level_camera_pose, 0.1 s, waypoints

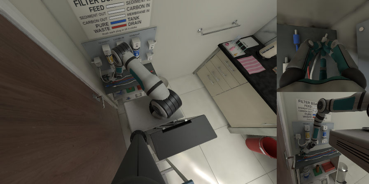R -355 964 543, -67 73 16, 44 21 87, 7, tips 0 -11 145, 10 -4 145, 6 8 145, -6 11 146, -13 -6 145. Base. Camera 1013, 0 93 36, 100 0 0
R411741386433573516544521587007t500500500i500500500m500500500r500500500l500500500 B500500500

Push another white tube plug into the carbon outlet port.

R416738386434572522551521583000t500503498i495502497m497496497r503493496l505503497
